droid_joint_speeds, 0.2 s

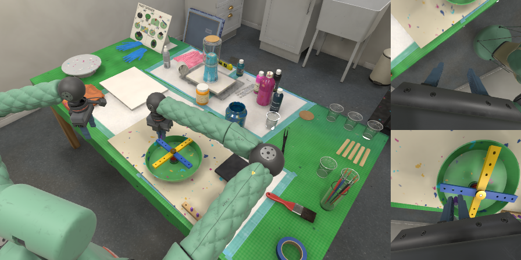R joints 103 23 -92 104 102 -90 80, 696 73 171, 0 0 -100, 2 -100 0, 11. L joints 115 65 -81 132 119 -105 4, 497 281 317, 0 -1 -100, -92 -39 0, 57. Torso joints 473. Base. Camera 8 -401 1061, 64 28 -72, 40 -92 0

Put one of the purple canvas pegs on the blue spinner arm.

[-0.09, -0.05, -0.05, -0.05, -0.10, 0.06, 0.04, 1.00, 0.00, 0.00, 0.00, 0.00, 0.00, 0.00, 0.00, 0.48, 0.000, 0.000, 0.000, 0.00]
